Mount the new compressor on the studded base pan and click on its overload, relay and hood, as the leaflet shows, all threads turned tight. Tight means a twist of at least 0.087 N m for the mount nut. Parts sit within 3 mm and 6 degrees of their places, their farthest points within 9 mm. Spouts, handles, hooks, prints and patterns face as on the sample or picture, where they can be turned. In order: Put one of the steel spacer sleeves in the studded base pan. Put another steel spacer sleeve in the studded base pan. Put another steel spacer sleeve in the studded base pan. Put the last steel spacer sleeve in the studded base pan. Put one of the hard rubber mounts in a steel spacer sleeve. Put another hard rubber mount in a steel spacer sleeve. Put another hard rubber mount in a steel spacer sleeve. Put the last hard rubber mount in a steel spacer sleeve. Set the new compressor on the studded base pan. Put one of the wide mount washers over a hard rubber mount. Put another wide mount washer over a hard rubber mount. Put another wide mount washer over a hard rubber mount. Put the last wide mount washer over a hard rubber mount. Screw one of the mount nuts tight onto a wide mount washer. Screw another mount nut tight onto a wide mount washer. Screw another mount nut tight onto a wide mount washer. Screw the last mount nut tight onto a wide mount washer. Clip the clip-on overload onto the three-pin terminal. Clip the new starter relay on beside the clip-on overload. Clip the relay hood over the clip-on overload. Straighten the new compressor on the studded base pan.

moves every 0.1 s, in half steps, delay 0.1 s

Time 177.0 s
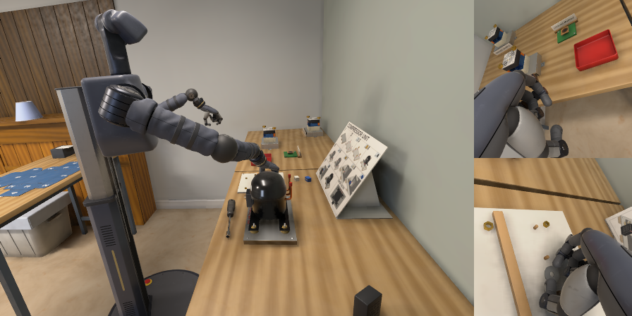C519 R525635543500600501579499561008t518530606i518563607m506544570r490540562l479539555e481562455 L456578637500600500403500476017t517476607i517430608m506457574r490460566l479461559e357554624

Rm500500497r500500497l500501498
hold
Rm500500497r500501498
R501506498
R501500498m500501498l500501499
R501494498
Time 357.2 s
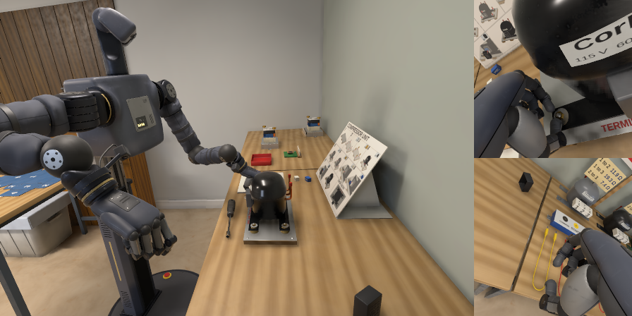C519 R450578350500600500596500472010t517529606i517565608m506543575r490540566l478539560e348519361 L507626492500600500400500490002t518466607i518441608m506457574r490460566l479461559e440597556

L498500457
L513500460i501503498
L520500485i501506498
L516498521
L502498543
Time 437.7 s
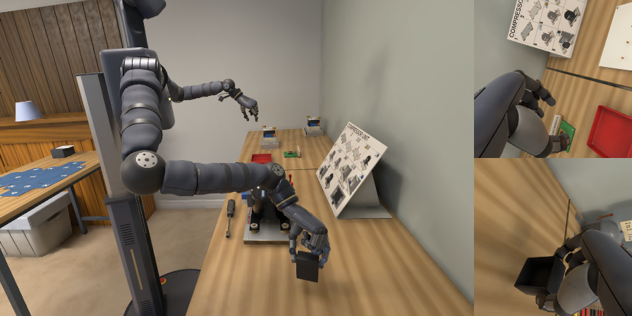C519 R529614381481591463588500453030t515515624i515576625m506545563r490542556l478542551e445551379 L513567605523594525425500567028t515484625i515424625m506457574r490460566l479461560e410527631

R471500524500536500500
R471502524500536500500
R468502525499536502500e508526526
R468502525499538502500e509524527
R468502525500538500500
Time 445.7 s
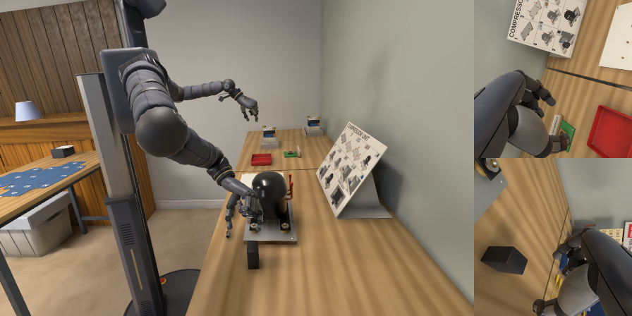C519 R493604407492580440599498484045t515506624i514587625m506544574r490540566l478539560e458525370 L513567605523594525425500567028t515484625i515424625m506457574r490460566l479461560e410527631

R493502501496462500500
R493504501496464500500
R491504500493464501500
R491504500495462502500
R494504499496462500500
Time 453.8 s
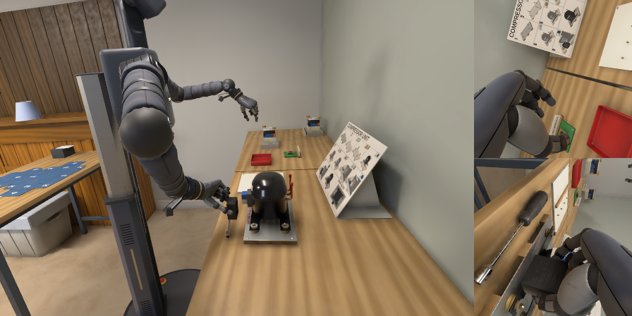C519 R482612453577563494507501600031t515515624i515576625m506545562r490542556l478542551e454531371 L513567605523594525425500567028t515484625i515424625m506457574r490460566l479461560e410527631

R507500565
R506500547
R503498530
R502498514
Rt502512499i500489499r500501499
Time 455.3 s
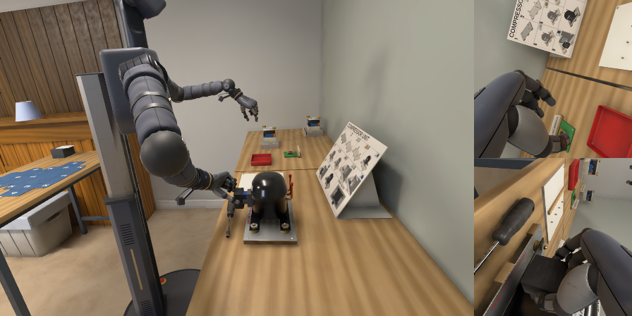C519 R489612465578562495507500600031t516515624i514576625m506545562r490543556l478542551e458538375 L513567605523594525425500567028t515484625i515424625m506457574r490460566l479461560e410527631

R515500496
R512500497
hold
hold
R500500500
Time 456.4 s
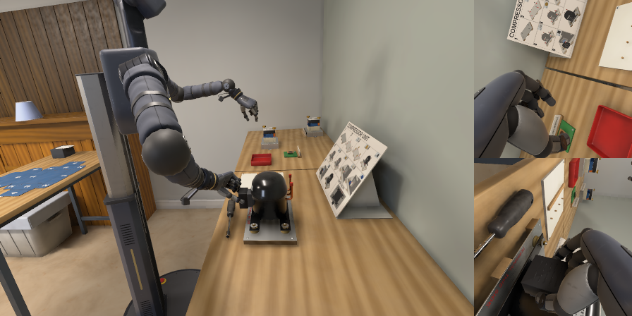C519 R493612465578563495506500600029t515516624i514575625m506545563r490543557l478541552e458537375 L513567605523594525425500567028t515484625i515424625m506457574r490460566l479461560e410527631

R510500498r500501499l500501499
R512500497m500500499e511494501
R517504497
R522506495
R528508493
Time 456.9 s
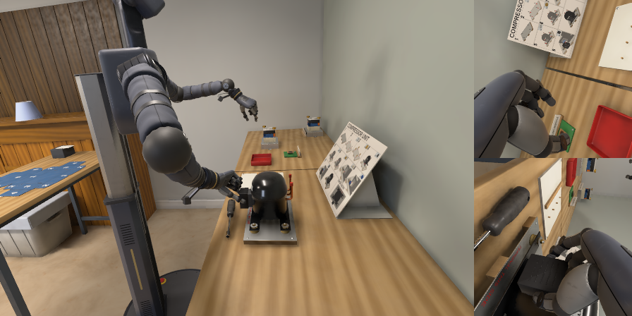C519 R494611465578562496506499600030t519515625i525574626m506545563r490543556l478542551e460536375 L512567605523594525425500567028t515484625i515424625m506457574r490460566l479461560e410527631

R530510492
R528510491
R528510491496502500500
hold
hold
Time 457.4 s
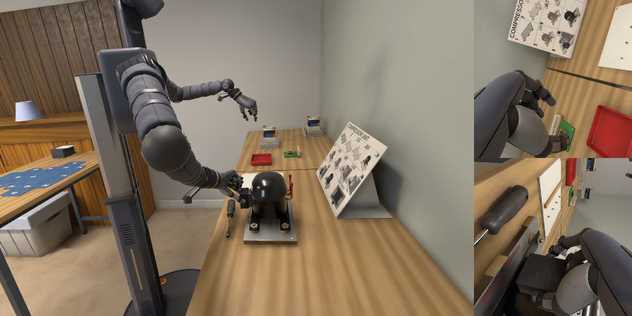C519 R495610465578563495507499600030t521515624i526574626m506545562r490543556l478542551e460536375 L512567606523594525425500567028t515484625i515424625m506457574r490460566l479461560e410527631

R520512494496500500500
R513512495
R506512496
R499512497
R493510497
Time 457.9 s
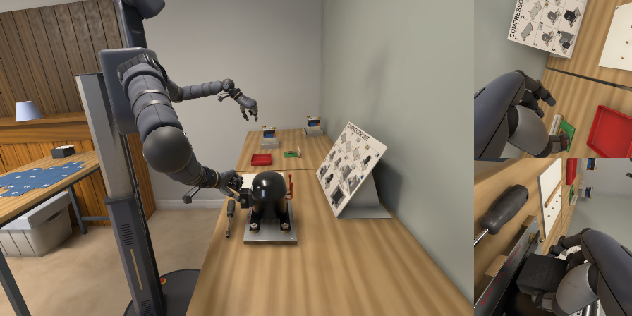C519 R494610465578562495508499600030t520515624i525574626m507545562r490543556l478542551e460537375 L513567606523594525425500567028t515484625i515424625m506457574r490460566l479461560e410527631

R490510497
R489510499
hold
hold
Rt500538489
Rt500529493i495471491
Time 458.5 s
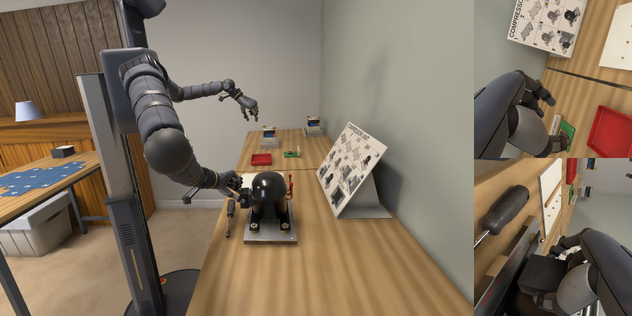C519 R494611465579562494508499600030t519515625i525574626m506545562r490543556l478542551e459537375 L513567606523594525425500567028t515484625i515424625m506457574r490460566l479461560e410527631

R492508498t500510499i497491499
R495508497t500499500i501501500
Rt502497500i504501500
Rt502496500i503502500
R491500500t502496500i503502500
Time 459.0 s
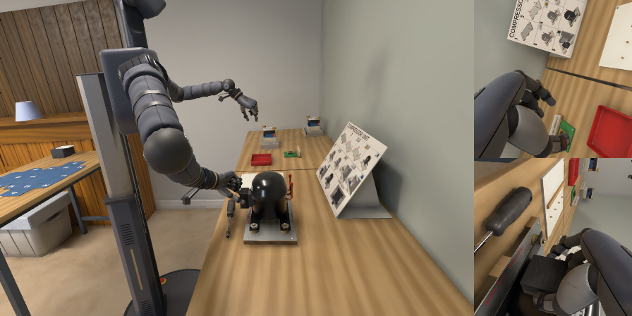C519 R493612465578562494507500600034t519513625i524578626m506545562r490543556l478542551e459537375 L513567606523594525425500567028t515484625i515424625m506457574r490460566l479461560e410527631

R481496502t499489500i498513500m500499505r500498503l500498503
R459490503t497486500i495522499m500498507r500499503l500499503
R444482497i494516499m500499508r500498507l501498506
R435464478t497494500i493505499m500500506r500499503l501499503
R435450456t498499500m500500505r500500502
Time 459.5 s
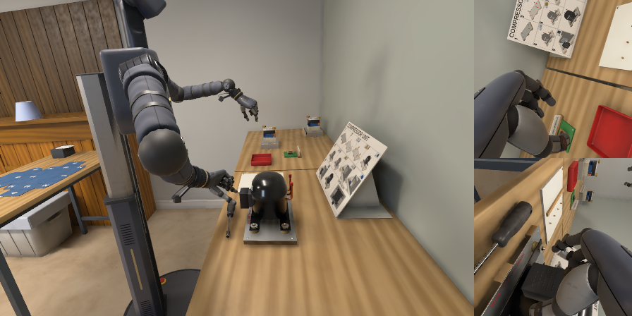C519 R482607463578563494507501600058t516498625i519597626m506544571r490541562l479540556e456535373 L513567606523594525425500567028t515484625i515424625m506457574r490460566l479461560e410527631

R443448448r500499503l500500502
R455456454r500498503
R470468466m500500501r500499503
R481480480i499500500r500500502l500500502
R491492491
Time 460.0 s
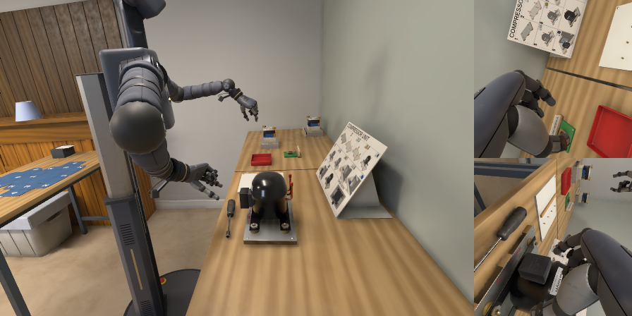C519 R471597453578563494507501600056t515498625i516595626m506543574r490540565l478540558e450521366 L513567605523594525425500567028t515484625i515424625m506457574r490460566l479461560e410527631

R497498496
Rl501499501
hold
B500500499
B498500491
B494500475
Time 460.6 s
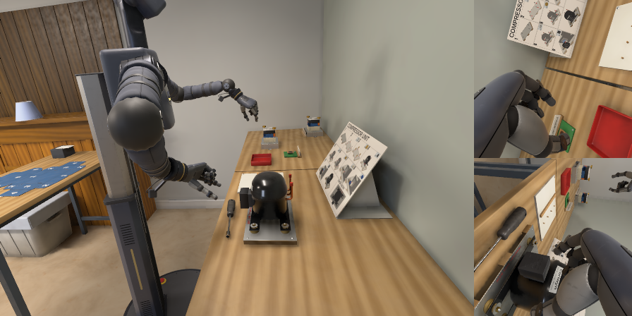C519 R471597452578563494507501600056t515498625i515595626m506543574r490540566l479539560e449521366 L513567605523594525426500567029t515484625i515424625m506457574r490460566l479461560e410527631

L501500498 B489500456
L498498495 B485501441
R495500496 B483501432
L498496495 B483501430
B484501432
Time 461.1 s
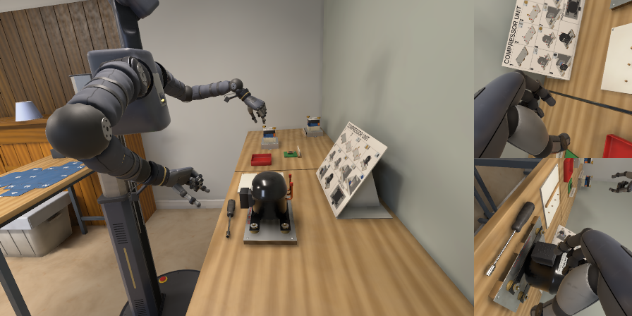C519 R455597439575563480525501597056t515498625i515595626m506543574r490540566l479539560e415521357 L525567581527594521439500579029t515484625i515424625m506457574r490460566l479461560e431527625

B485501439
L501502503 B488501451
B492500468
R502500501 L501500503
L502502505
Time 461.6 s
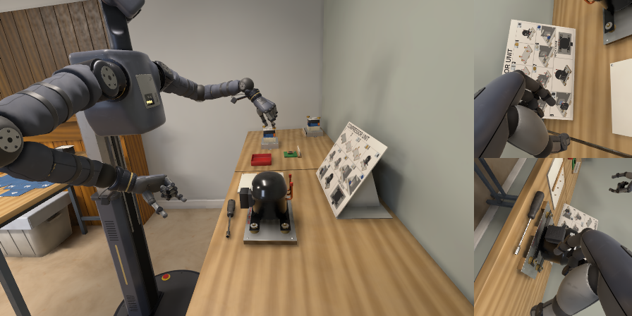C519 R438597429571562467542501591056t515498625i515595626m506543574r490540566l479539560e388521356 L532567557531594516454500589028t515484625i515424625m506457574r490460566l479461560e445527618

R505500503
hold
hold
hold
hold
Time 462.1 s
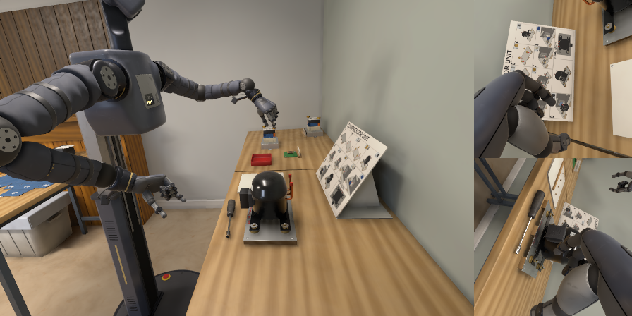C519 R439597429571563467541501591056t515498625i515595626m506543574r490540566l479539560e389521356 L532567558530594516453500589029t515484625i515424625m506457574r490460566l479461560e444527619

hold
hold
R512500497507504503500t500504500i500496500 L499502493498496504500t500508500i500491500
R523500493516510508500 L497506483495492506500t500510500i500489500
R535498488523516511500 L496510471494490508500
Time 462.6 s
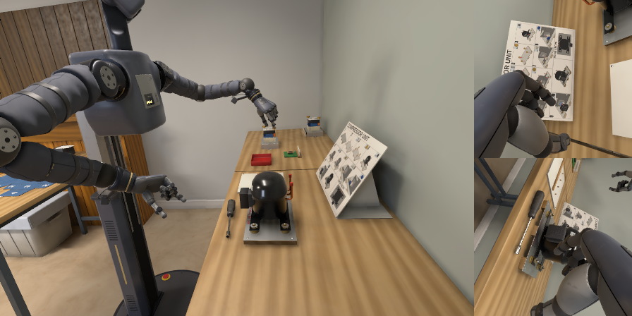C519 R441597429569565468543498590053t515500625i515593626m506543574r490540566l479539560e390520356 L532567557528595516452500588034t515487625i515419625m506457574r490460566l479461560e445528618

R543498485527518513500t500503500i500497500 L498514463493488510500
R547498485530518512500t500503500i500497500 L498516457489484513500
R547500485530520512500t500503500i500497500 L496518454489482515500
R545500484531520515500t500499500i500501500 L493518450488482516500
R545498484531520515500t501512500i501488500m500500499r500500499l500500499 L494520448488482516500
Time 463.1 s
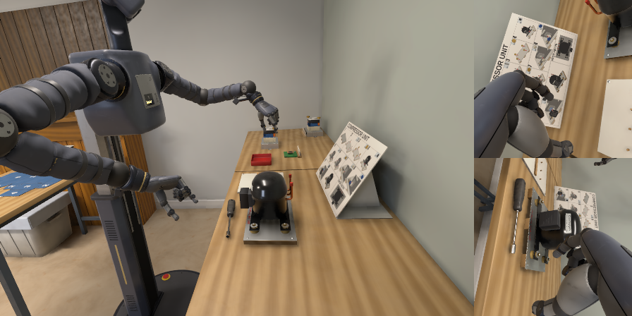C519 R452597426556579476559482579046t515505625i515589626m506543574r490540566l479539560e391515355 L530572546516598510440501580044t515493625i515413625m506457574r490460566l479461560e451535612

R545498484529520514500t500501500i500499500m500501500r500500501l500501500 L495522451488480516500
R545500484530520512500t501512500i501488500m500500499r500500499l500500499 L494522453488480516500
R547500485530518512500t500496499i500505499m500500501r500500501l500500501 L494520457487482514500
R546500487530518512500 L495520460485482513500
R545500488531520515500 L495520464483480512500
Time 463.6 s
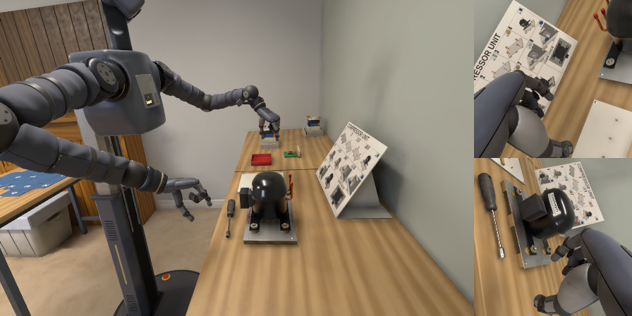C519 R464598422542590491574471561037t516511625i516582626m506544574r490540566l479539560e393514354 L528577534501600500427501569044t515494625i515413625m506457574r490460566l479461560e455542605

R545502490531520515500 L494518466483480512500
R548502492529520514500 L495516469484482510500
R548504492530518512500l500500499 L495518469482482509500
R550502493530518512500 L495518469481480511500
R553504496529520514500 L495518469481480511500
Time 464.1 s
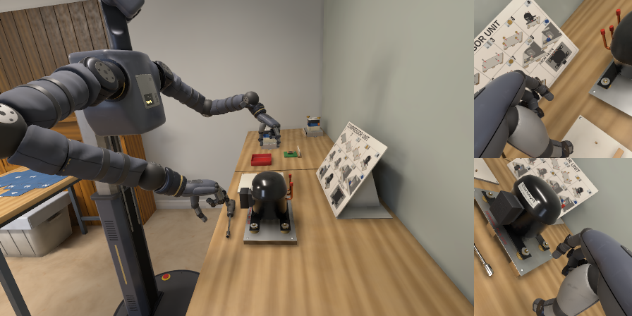C519 R476599421530595511587468538044t515506624i515587625m506544575r490540566l479539560e397518355 L527582524492598483416503554044t515494625i515413625m506457574r490460566l479461560e454548601

R556504498529520514500 L496520467482480509500
R555504500530520512500 L496522467484480510500
R555504502530520512500 L494522466484482510500
R554506503529520514500 L494522466482482509500
R556506504529518514500 L493524463480482508500
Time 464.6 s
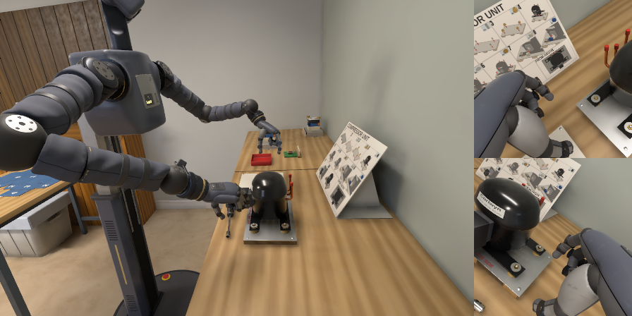C519 R490600421522592532595473512044t515506624i515587625m506544575r490540566l478539559e404524357 L525588514487593466408501538044t515494625i515413625m506457574r490460566l479461560e451556595

R554506503529518514500e544514510 L493526463480480508500
R545506504529518514500 L491530458481480507500
R537506502528518511500 L491534454480480504500
R530506503528520511500 L489534453481482502500
R526506506527520513500 L487534452481482502500
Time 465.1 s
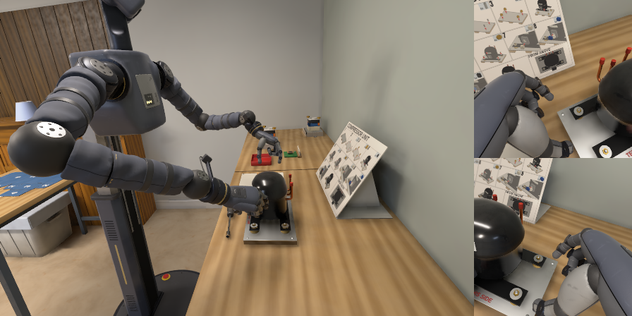C519 R502601423518583553598485490044t515506624i515587625m506544575r490540566l478539559e412528359 L524595503490585448402501521044t515494625i515413625m506457574r490460566l479461560e445565587

R532506513523516511500 L489534453480480504500
R539510525516510508500 L490534455480480504500
R541516540513508506500 L492532461483484503500
R537518549513510506500 L492528465484486501500
R524516543513508506500 L494520475488488501500
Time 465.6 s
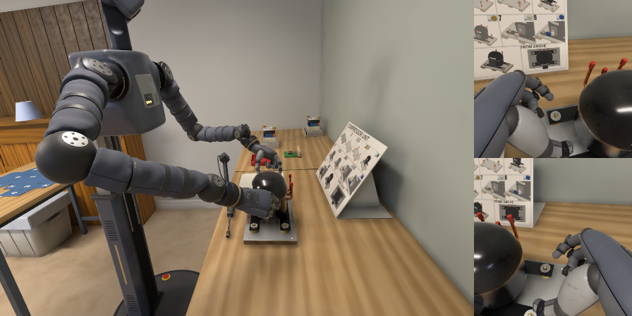C519 R511604430518574565597496477044t515506624i515587625m506544575r490540566l478539559e421535364 L521603491497574433400500505044t515494625i515413625m506457574r490460566l479461560e436575575

R515510529509506504500 L493514481493492501500
R505504513 L498506490496496500500
hold
hold
hold
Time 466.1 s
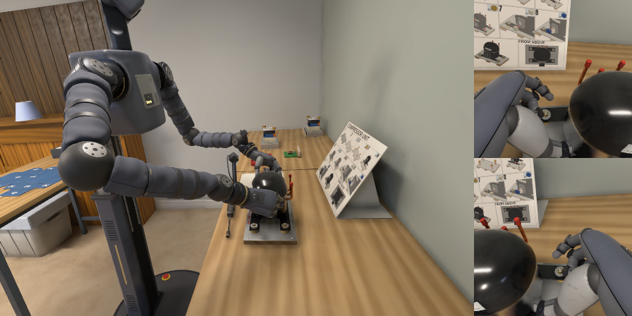C519 R514606436519571568596500473044t515506624i515587625m506544575r490540566l478539559e423539367 L521606487500571429400500500044t515494625i515413625m506457574r490460566l479461560e434577572

R499500502
hold
R502502505 L497500496
R503504512 L497504488
R503506521 L497508479
R502506528 L498506472
R503506530 L495504469
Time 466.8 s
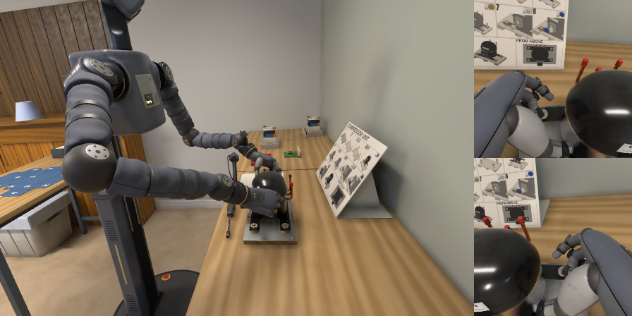C519 R514606439519571568596500473044t515506624i515587625m506544575r490540566l478539559e424541369 L520607484500571429400500500044t515494625i515413625m506457574r490460566l479461560e434578569

R503502530 L495502469
R505500527 L495502473
R503500526t501501501e511508510 L497500474
R506500525t505502501 L499500475t506498500
R508498526t507504502 L499500475t509496501
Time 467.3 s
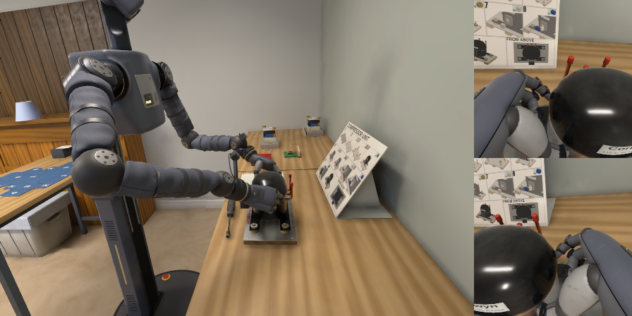C519 R515607445519572567596500474048t509503623i515588625m506544575r490540566l478539559e426543371 L519607478500571430400500500048t507497623i515412625m506457574r490460566l479461560e434579564

R506500525t510506502i500499501 L498502477t512495501
Rt513508502i500498501 Li501503501
Rt511510502i501490501m500500499r500500499 Lt511489502i501510501m500500499r500499499l500500499
Rt510510502i501488501m500500498r500500498l500500499 Lt510490502m500500497r500500498l500500498
Rm500500497 Lr500500497
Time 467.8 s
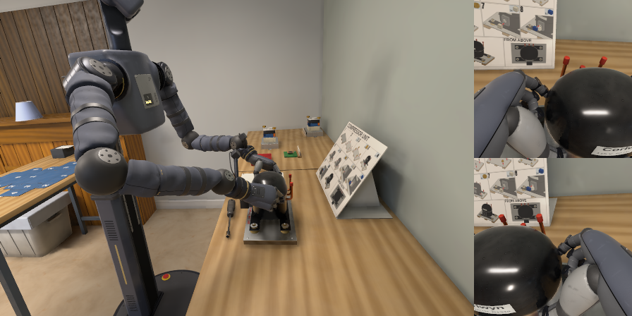C519 R515607446518572567596500474051t505501623i514590625m506544574r490540566l478539559e427543371 L519607477500572430400500500049t504498623i514411625m506457573r490460565l479461559e434579563

R503502521i502489500r500501498l501500498 L497502479r500500497l500500498
R503502526t511511502i502490500 L497502474m500500499
R503502530 L496502471
R502498532t511511502 L494500471
R500496533505500498500 L491496472
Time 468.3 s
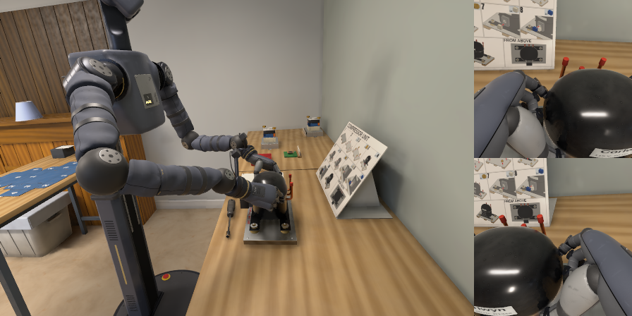C519 R515607447518573566596500473051t502500622i512590625m506544572r490541564l479539557e427544371 L519606476500572431400500500049t501498622i512411625m506457571r490460563l479461557e434579562

R499492530 L491494473
R497490530m500500499r500500499 L489490472
R496486531 L488488474
L488486474
R497486530 L490488475495500497500
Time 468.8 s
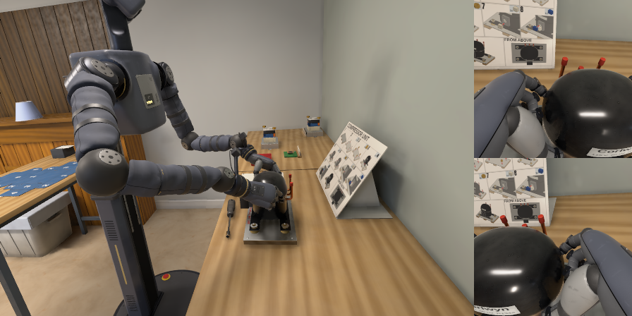C519 R515606447519573566596501472051t500502622i512592624m506544571r490541563l479539557e426544371 L519606476500572431400499499048t500496622i512409625m506457571r490460563l479461557e433580562

hold
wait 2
R497484530 L490486475
R495482529 L487484476
R495482529 L487484476
hold
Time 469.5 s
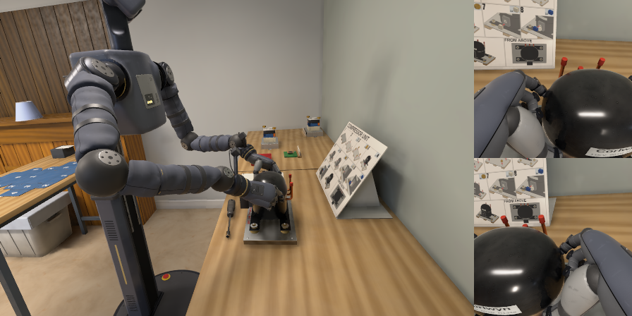C519 R515606447519573566596501472050t500503622i512593624m506544571r490541563l479539557e426544371 L519606476500573431400499499048t499495622i512408625m506457571r490460563l479461557e432580562

L489484477
hold
L489484477
R495482529 L487482476
R493480528 L486480478
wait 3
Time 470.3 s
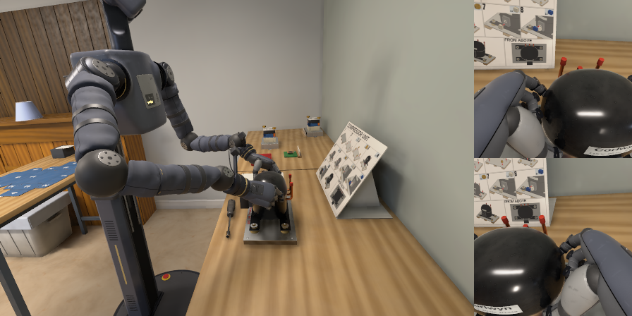C519 R514605447519573566596501472050t500503622i512594624m506544571r490541563l479539557e425544371 L518605476500573431400499499048t499495622i511406625m506457571r490460563l479461557e432580562

R493480528 L486482478
R491480529 L484480477
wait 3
R492480527 L485480480
R489478528 L484480479
L484480479
